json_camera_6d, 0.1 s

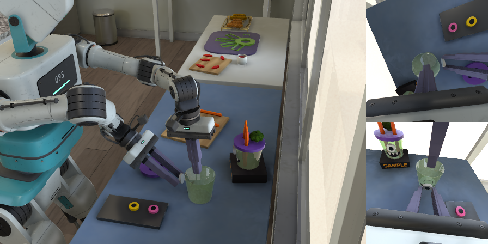R -18 171 1229, 77 64 6, -35 49 -80, 28. L 42 136 1179, 15 87 48, -92 -5 38, 0. Base. Camera 841, -3 -85 -52
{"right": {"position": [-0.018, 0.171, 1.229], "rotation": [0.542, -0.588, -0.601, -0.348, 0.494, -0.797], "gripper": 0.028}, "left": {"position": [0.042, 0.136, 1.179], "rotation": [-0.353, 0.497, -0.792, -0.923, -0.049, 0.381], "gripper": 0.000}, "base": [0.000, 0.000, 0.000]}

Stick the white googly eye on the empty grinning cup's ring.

{"right": {"position": [-0.018, 0.171, 1.229], "rotation": [0.542, -0.588, -0.601, -0.348, 0.494, -0.797], "gripper": 0.022}, "left": {"position": [0.040, 0.156, 1.192], "rotation": [-0.345, 0.499, -0.795, -0.927, -0.044, 0.374], "gripper": 0.000}, "base": [0.000, 0.000, 0.000]}
